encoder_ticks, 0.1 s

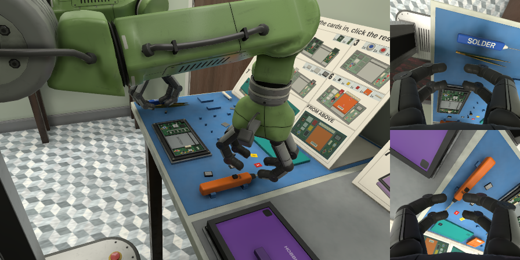R joints 2 -32 52 78 146 114 13, 407 -191 45, 8 6 -100, -62 78 0, 26, tips 18 -21 131, 18 21 131, -18 21 131, -18 -21 131. L joints -6 -38 35 99 151 114 -21, 315 135 23, 2 -15 -99, 99 17 0, 28, tips 18 22 130, 18 -22 131, -18 -22 131, -18 22 131. Torso joints 815. Base. Camera 147 -485 350, 36 77 -53, 92 -39 6
2066,1679,2637,2940,3707,3348,2191,26,18,-21,131,18,21,131,-18,21,131,-18,-21,131,1978,1615,2441,3178,3761,3349,1806,28,18,22,130,18,-22,131,-18,-22,131,-18,22,131,815,0,0,2048

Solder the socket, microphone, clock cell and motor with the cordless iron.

2063,1654,2614,2984,3724,3319,2307,26,18,-21,131,18,21,131,-18,21,131,-18,-21,131,2003,1614,2421,3203,3760,3322,1982,28,18,22,130,18,-22,131,-18,-22,131,-18,22,131,815,0,0,2048
